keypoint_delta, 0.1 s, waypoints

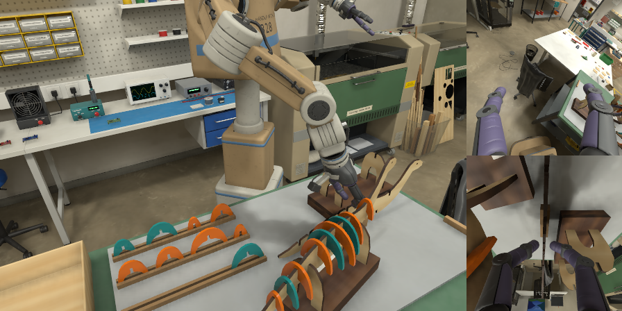R 269 497 634, 38 91 18, -42 0 91, 17, tips 0 -17 146, 0 17 146. L 530 181 1307, 61 52 -60, -42 -43 -80, 126, tips 0 75 146, 0 -74 147. Base. Camera 619, -3 49 87, 100 6 0

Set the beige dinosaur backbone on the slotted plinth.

R505512502501501496497501504i500501500 L500500501501500499501500499 B500500500
